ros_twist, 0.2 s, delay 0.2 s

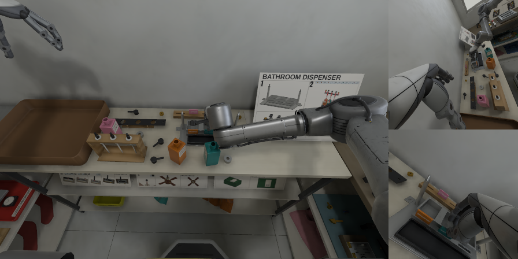R 633 -53 62, 8 0 -100, 100 3 8, 15, tips 16 35 134, 25 66 135, 7 66 135, -11 43 71. L 602 466 420, 0 -1 -100, -50 87 0, 104, tips 9 10 133, 25 -112 135, 6 -113 135, -11 -113 131. Base. Head 1 51. Camera 132 3 651, 63 1 -78, 2 -100 0

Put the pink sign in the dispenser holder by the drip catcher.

right_twist: {linear: {x: 0.202, y: 0.119, z: 0.014}, angular: {x: -0.01, y: -0.03, z: -0.05}}
right_gripper: {position: 0.015}
right_thumb: {thumb_x: 0.000, thumb_y: 0.000, thumb_z: 0.000}
right_index: {index_x: 0.000, index_y: 0.000, index_z: 0.000}
right_middle: {middle_x: 0.000, middle_y: 0.000, middle_z: 0.000}
right_ring: {ring_x: 0.000, ring_y: 0.000, ring_z: 0.000}
left_twist: {linear: {x: 0.001, y: 0.002, z: -0.001}, angular: {x: 0.00, y: 0.00, z: 0.00}}
left_gripper: {position: 0.104}
left_thumb: {thumb_x: 0.000, thumb_y: 0.000, thumb_z: 0.000}
left_index: {index_x: 0.000, index_y: 0.000, index_z: 0.000}
left_middle: {middle_x: 0.000, middle_y: 0.000, middle_z: 0.000}
left_ring: {ring_x: 0.000, ring_y: 0.000, ring_z: 0.000}
cmd_vel: {linear: {x: 0.000, y: 0.000}, angular: {z: 0.00}}
head: {pan: 0.00, tilt: 0.00}
